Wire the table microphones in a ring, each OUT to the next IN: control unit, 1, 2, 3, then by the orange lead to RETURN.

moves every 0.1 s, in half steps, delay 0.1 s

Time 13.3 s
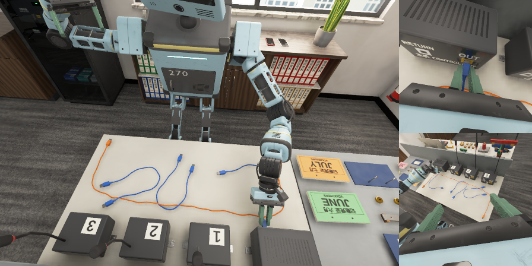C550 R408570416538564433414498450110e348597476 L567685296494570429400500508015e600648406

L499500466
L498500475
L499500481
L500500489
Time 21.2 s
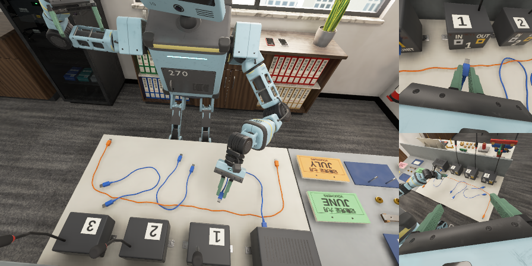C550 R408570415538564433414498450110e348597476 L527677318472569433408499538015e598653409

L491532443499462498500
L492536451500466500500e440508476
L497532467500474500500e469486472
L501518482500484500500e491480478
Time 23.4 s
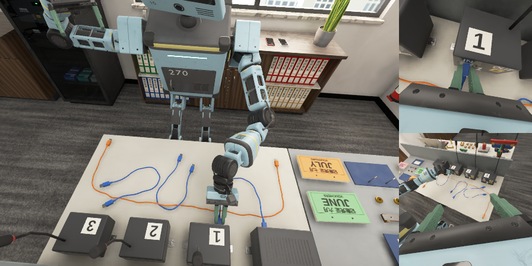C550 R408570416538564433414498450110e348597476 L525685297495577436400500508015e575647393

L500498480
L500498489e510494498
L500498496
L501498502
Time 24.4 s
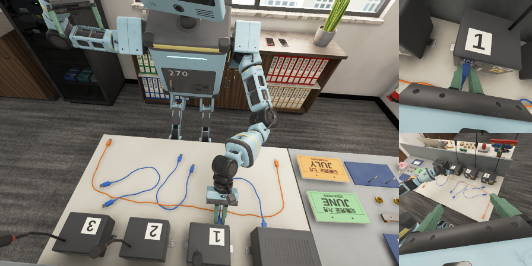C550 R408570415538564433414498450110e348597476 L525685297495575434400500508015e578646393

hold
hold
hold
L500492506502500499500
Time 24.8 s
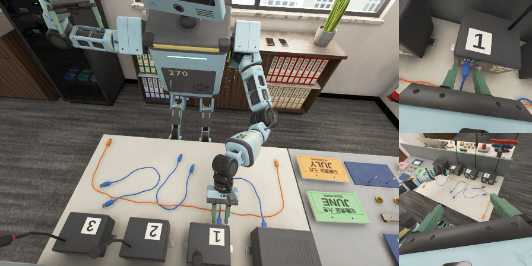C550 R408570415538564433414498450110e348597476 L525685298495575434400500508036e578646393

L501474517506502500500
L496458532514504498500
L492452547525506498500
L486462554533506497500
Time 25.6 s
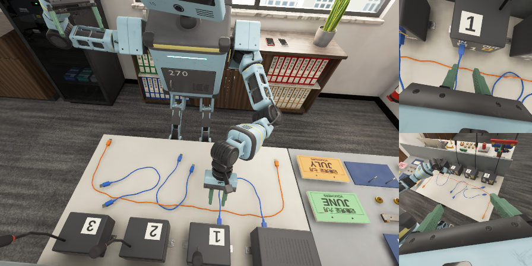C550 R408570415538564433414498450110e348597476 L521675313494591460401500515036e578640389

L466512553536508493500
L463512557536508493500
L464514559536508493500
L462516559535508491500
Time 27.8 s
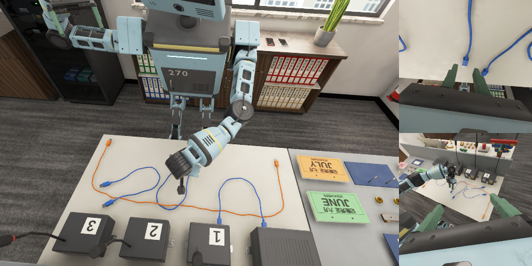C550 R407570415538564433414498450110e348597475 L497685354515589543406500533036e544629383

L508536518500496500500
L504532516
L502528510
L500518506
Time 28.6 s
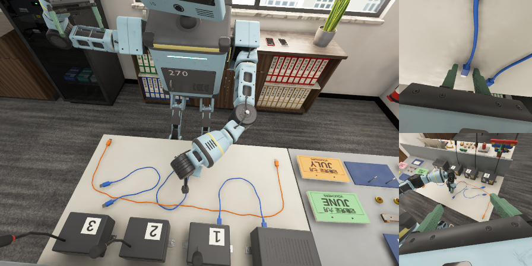C550 R408570415538564433414498450110e348597476 L498696359514589544405500530035e549634384

hold
hold
hold
hold
L501486497500506500500
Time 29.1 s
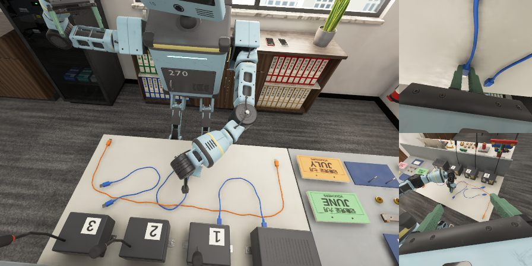C550 R408570415538564433414498450110e348597476 L498696359514589544405500530015e549634384

L501474493500512500500
L502470488500522500500
L502476488500534500500e481466491
L503476486500538500500e478464490
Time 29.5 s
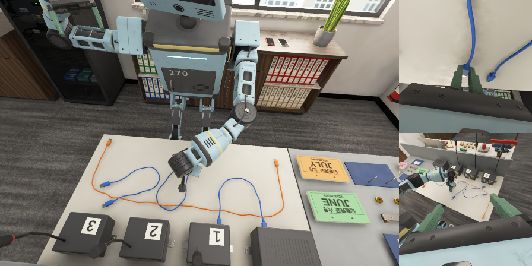C550 R408570415538564433414498450110e348597476 L499691357519589542409500542015e548631383

L504474483500538500500e479464491
L503476481500538500500e480466493
L503476481500540500500e481470495
L505480481500538500500
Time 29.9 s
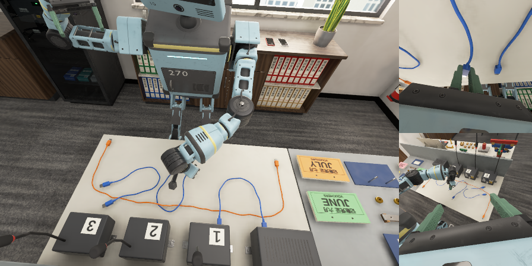C550 R408570415538564433414498450110e348597476 L499686353530589534425500567015e543623381

L504478479500538500500
L505480476500538500500
L504482474500538500500
L506484474500538500500
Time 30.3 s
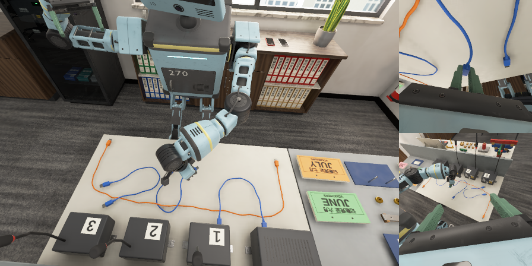C550 R408570415538564433414498450110e348597476 L500681349539589524447500585015e540619381

L504484474500540500500
L505488476500540500500
L504492479500538500500
L504492479498538501500
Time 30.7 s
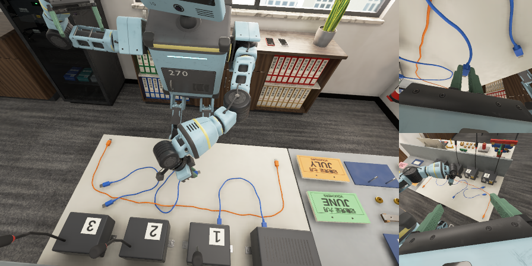C550 R408570415538564433414498450110e348597476 L502679343544589512475500597015e539615380

L504494479500538500500
L506496478500538500500
L505496476501538502500
L504496474500538500500
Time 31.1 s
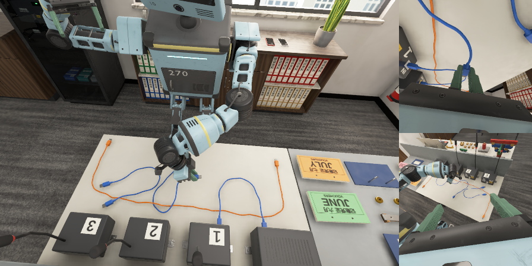C550 R408570415538564433414498450110e348597476 L502677339546589499503500600015e541613380

L504498474500538500500
L504498474500538500500
L506498474500538500500
L507500471500538500500
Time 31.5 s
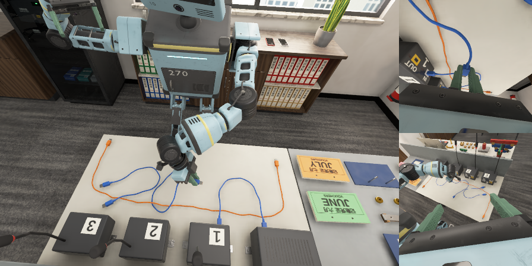C550 R408570415538564433414498450110e348597476 L503677333544589486532500595015e544611379

L506500469501540502500
L506500469501540502500
L505500472500538500500
L506500474500538500500e527502497
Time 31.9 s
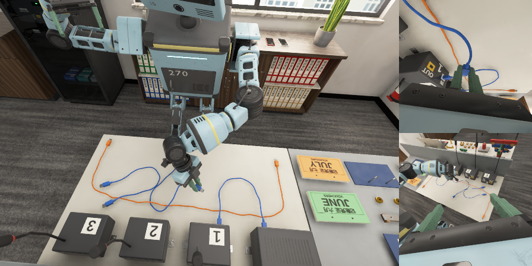C550 R408570415538564433414498450110e348597476 L505677327537589474558500581015e549609378

L504500474498538501500
L505504476498538501500
L504502479500538500500
L503504481500538500500
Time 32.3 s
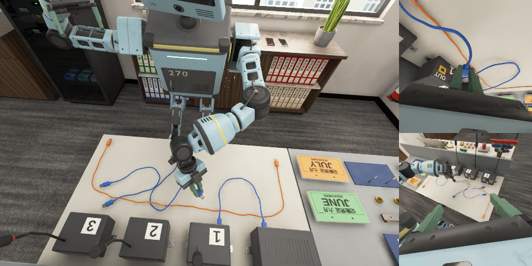C550 R408570415538564433414498450110e348597476 L506677321528589464579500562015e555609378

L501504482500540500500
L503510477500538500500
L503514471501538502500
L504518468501538502500
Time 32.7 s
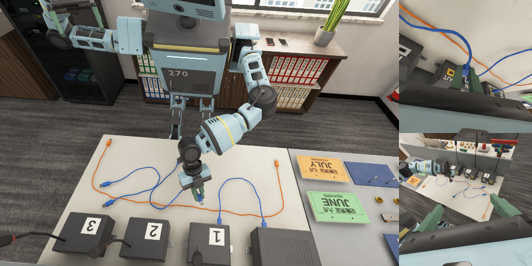C550 R408570415538564433414498450110e348597476 L506679317517589457593500536015e561608378

L502518469500538500500
L500520474500538500500
L500522478500538500500
L499520483500534500500
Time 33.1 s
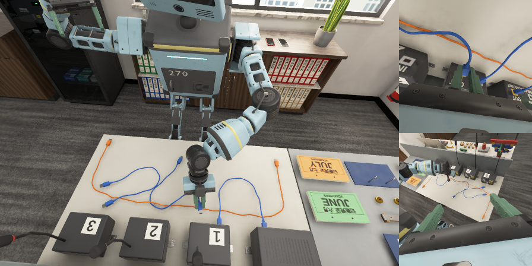C550 R408570415538564433414498450110e348597476 L507683310504589454600500508015e564611378

L500516485500528500500
L499508492500516500500
hold
hold
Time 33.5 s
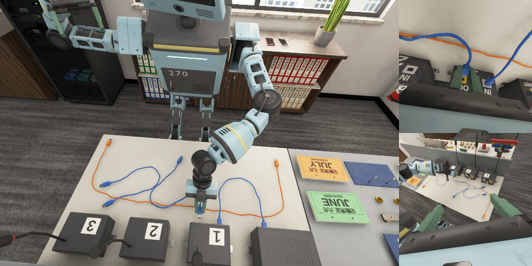C550 R408570415538564433414498450110e348597476 L507686308496589454600500492015e566613378

hold
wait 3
L500502485
L499504472
L498504470
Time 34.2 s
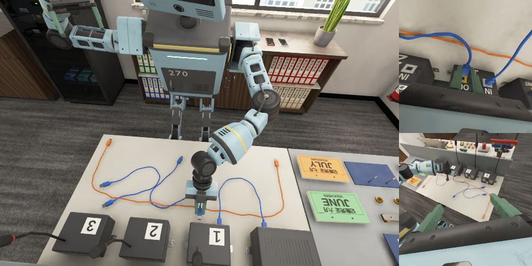C550 R408570415538564433414498450110e348597476 L507686306497589454600500492015e565613378

L497500473
L497498473
L497498473
L499500468
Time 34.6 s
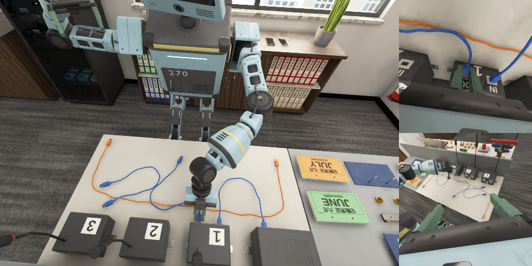C550 R408570416538564433414498450110e348597476 L506686300497589455600500492015e560615378

L500500463
L500502463
hold
L501500478
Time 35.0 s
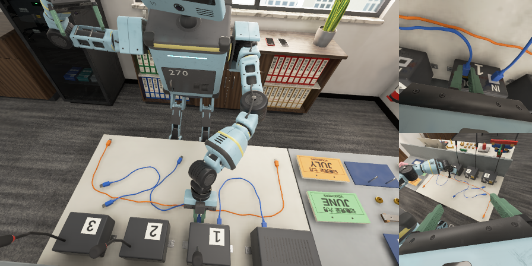C550 R408570417538564433414498450110e348597476 L506686299497590457600499492015e555616379

L501500487
L502500495
L502500499
L501500502
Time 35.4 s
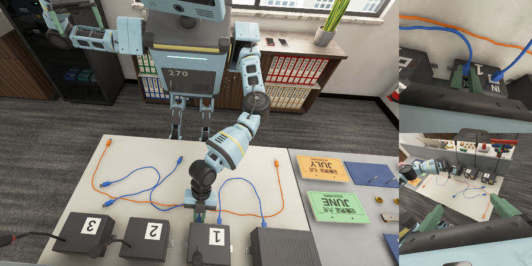C550 R408570415538564433414498450110e348597476 L506686299497589455600500492015e557616378

hold
hold
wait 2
L501500502500500500521
hold
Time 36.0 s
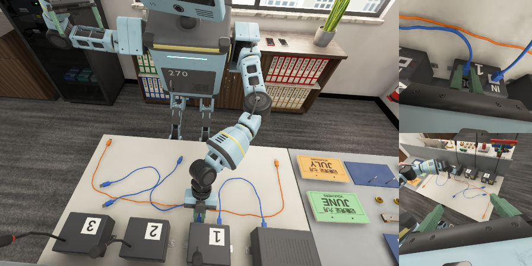C550 R407570415538564433414498450110e348597476 L506686299496589454600500492015e558615378

hold
hold
L502486504502500499500
L502462514504500500500
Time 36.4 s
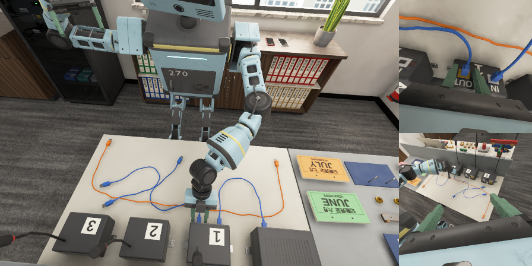C550 R408570415538564433414498450110e348597476 L506686299496589454600500492036e558615378

L515444531511500500500
L537440545519500499500
L552456552525502498500
L559480547532502498500
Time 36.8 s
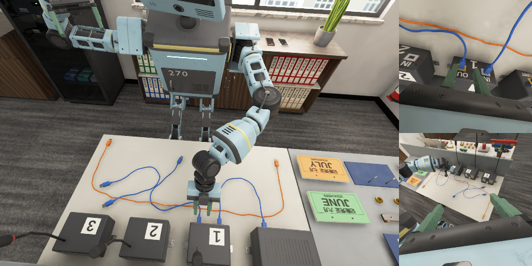C550 R407570415538564433414498450110e348597476 L510676305497592461600500492036e566608378

L568500547536502498500
L582508554536502498500
L593514561535500496500
L596514562533500497500
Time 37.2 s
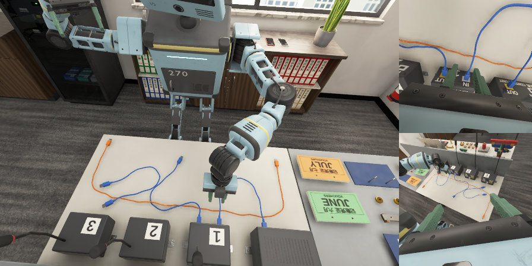C550 R407570415538564433414498450110e348598476 L524674316498599484599500490036e578606380

L594512562533502497500
L594512562533502497500
L594512562533502497500
L596514562533500495500
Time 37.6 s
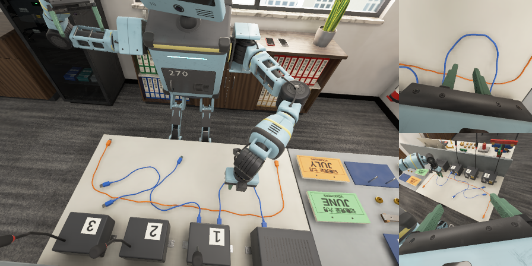C550 R408570415538564433414498450110e348598476 L545677329501600509599500489036e591607385

L596512562533500495500e539502520
L594512562533502497500e537502521
L593512561533502497500
L593514561533502495500
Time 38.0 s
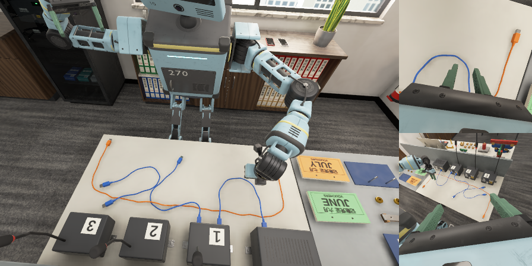C550 R408570415538564433414498450110e348597476 L565679342503595532599500488036e600608390

L595510560533502495500
L593510561533500495500
L584510554529500496500
L568510543523502497500
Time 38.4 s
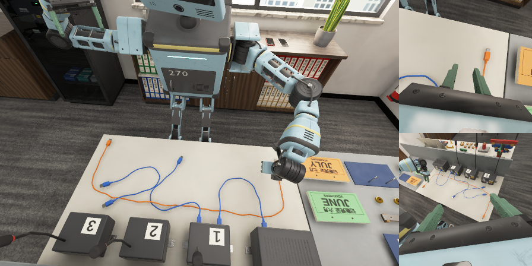C550 R408570415538564433414498450110e348597476 L586682356507584554599500487036e607611395

L542506528514502498500
L518502512507500497500
hold
hold
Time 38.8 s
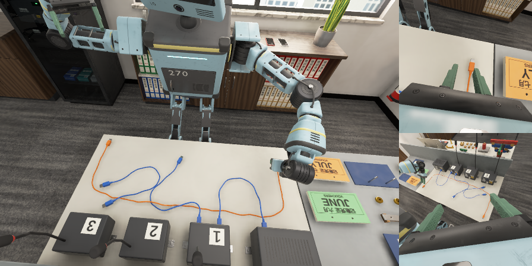C550 R408570415538564433414498450110e348597476 L596684362508577564599500487036e609613397

hold
hold
R499502498
R495504493500496500500
R491504489501494497500
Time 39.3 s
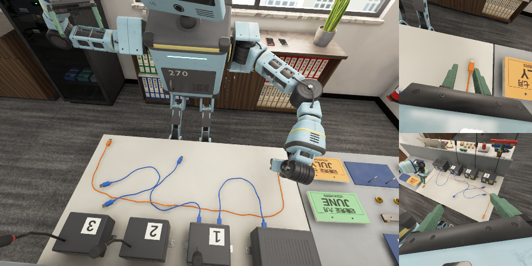C550 R407570415538564433414498449110e348598475 L596684362509577564599500487036e609613396

R489506485501494497500
R488510481501492497500
R485514476501488497500
R483518470502486495500e500530478
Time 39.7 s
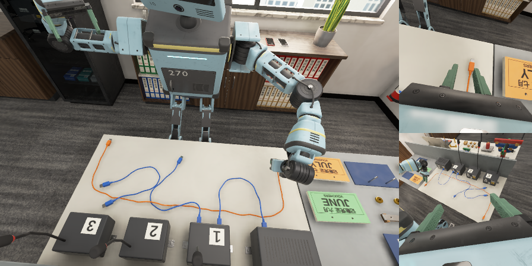C550 R405572412543564436417500444110e348601474 L596684362509577564599500487036e609613396

R481522465502484495500e501532471
R481526460500482496500e502536473
R484532457500480496500e504540468
R486538452500478496500e506540463
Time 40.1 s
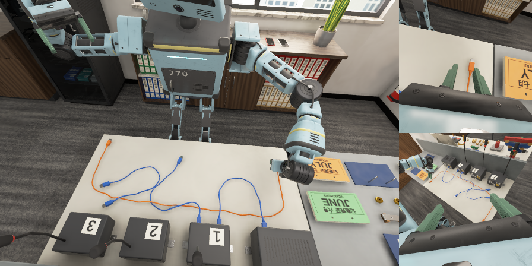C550 R401577404553562443425504434110e348607469 L596683362509577564599500487036e609613396

R490546446500476496500e508540462
R495552441500474494500e511542460
R502558438498472494500e514544457
R510566437498470494500e517544454
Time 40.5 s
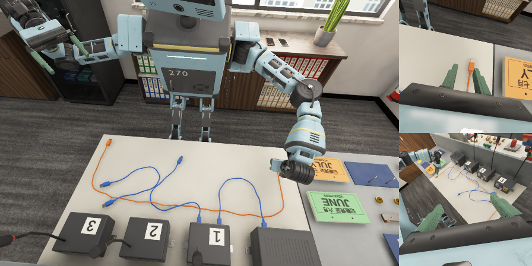C550 R399587392566560454439507421110e350616461 L596683362509577564599500487036e609613396

R520574435498468496500 L501502502
R531578435497466497500
R542584435494464496500e530542442
R551590437494462496500e532538443
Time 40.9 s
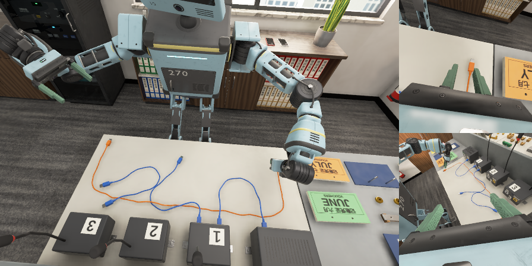C550 R405603378577557472462506408110e354626449 L596684362509577564599500487036e609613397

R562592441496462495500e537534439
R572594445497460497500e544532436
R581596450495460498500e550530433
R590594456494460496500e556526433
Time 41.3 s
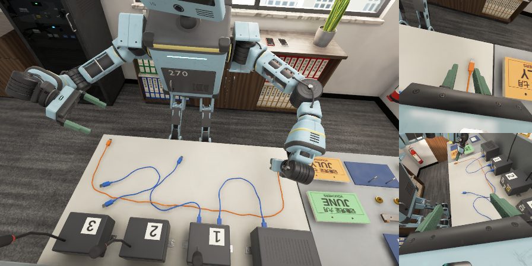C550 R419624365584553495491504400110e363633435 L596683362509577564599500487036e609613397

R598596465497458497500e562522430
R602592474497458497500e566516431
R603590482496458500500e570512434
R603584491494458500500e571504437
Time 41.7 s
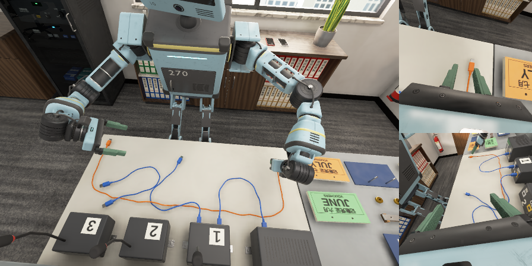C550 R440644358583551521523502403110e376638421 L596684362509577564599500487036e609613397

R600580499494458502500e573500441
R591576505495458504500e574496445
R583572511493460505500e573492452
R573564513492462506500e569488458
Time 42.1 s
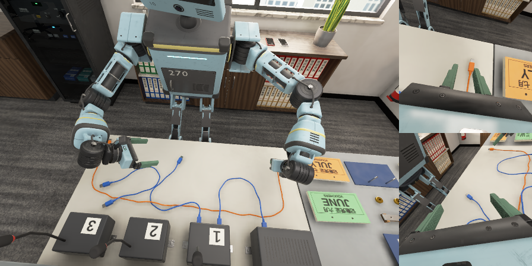C550 R460661359572553544553499415110e392639408 L596684362509577564599500487036e609613397

R563558515492464508500e567486463
R553552517492466508500e563488469
R545544514492470508500e561484474
R535540511492472508500e556484478
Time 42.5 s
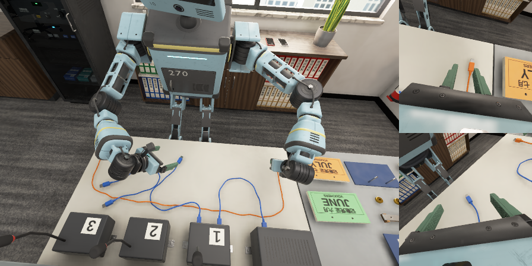C550 R473673362556559558574498432110e407636399 L596684362509577564599500487036e609613397

R528534510492474508500e551486481
R521530509494476507500e544488486
R516522506493480505500e538486488
R510518504493484505500e531488491
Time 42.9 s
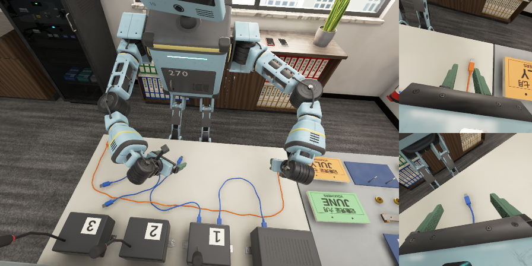C550 R479681364541565565585499448110e419633395 L596684362509577564599500487036e609613397

R508514503495486504500e527490493
R505512502497490503500
R504504500497494503500
R503502501499496503500
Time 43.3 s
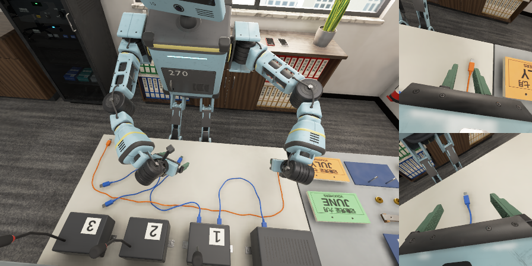C550 R481683365533568566590500456110e424631394 L596684362509577564599500487036e609613397

hold
hold
R499500498500500500460
R499500498500500500460
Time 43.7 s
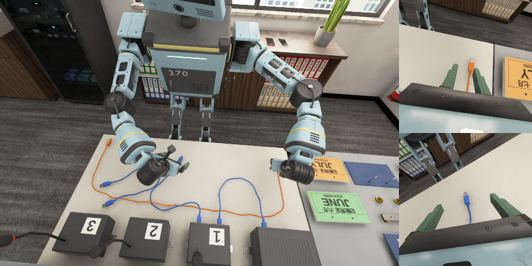C550 R481683365531568566590500457110e426631394 L596684362509577564599500487036e609613397

R500500500500500500460
R500500500500500500460
R500500500500500500460
R500500500500500500470
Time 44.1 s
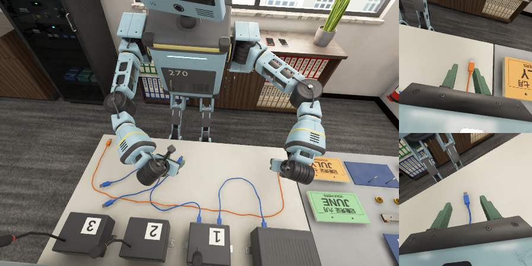C550 R481683364531568566590500457058e426631394 L596684362509577564599500487036e609613397

hold
hold
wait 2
R504522509
R506544519500498500500
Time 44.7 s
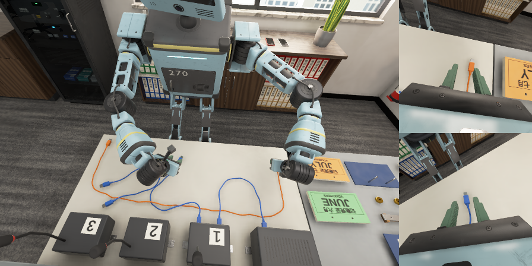C550 R481684365531568566590500457036e426632394 L596684362509577564599500487036e609613397

R507548521
R507538517
R509532516
R509528516
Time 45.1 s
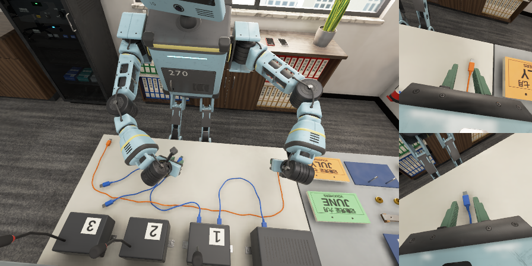C550 R482692368531568567591500458036e426635395 L596684362509577564599500487036e609613397

R504514509
R501504502
hold
R500500500500500500464
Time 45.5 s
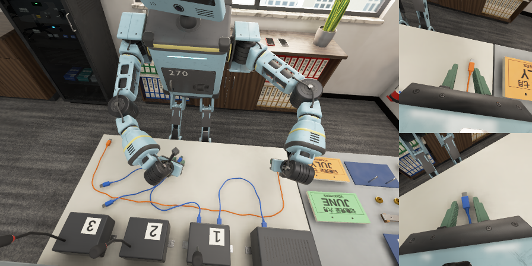C550 R483696370531568566591500458036e426637396 L596684362509577564599500487036e609613397

hold
hold
hold
hold
